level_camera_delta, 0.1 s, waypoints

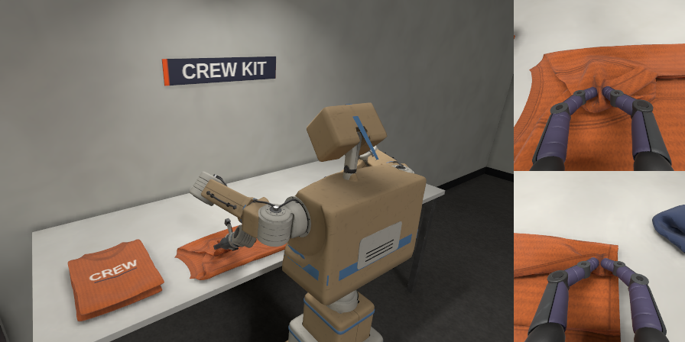R 227 794 1440, -44 59 67, 83 0 55, 2, tips 0 -9 144, 0 10 145. L -141 783 1116, -43 62 66, 83 0 55, 6, tips 0 12 145, 0 -10 145. Base. Camera 1633, 0 37 93, 100 -1 0

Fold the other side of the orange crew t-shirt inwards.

R502499499500500500542t500478501i500520502 L500498500500500500537t500518500i500481501 B500500500
